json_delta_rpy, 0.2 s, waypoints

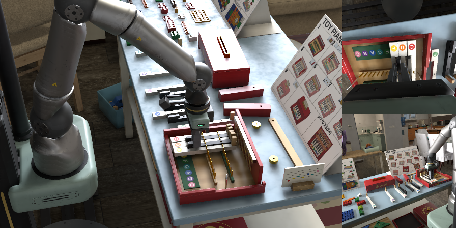R 427 -92 57, 0 0 -100, 5 100 0, 10. Base. Camera 122 -1170 1059, 17 76 -63, 98 -22 -1

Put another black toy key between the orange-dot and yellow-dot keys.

{"arm": {"position": {"x": -0.3, "y": 0.2, "z": -2.9}, "grip": 0.00}, "base": {"forward": 0.0, "left": 0.1, "turn_left": 0.0}}
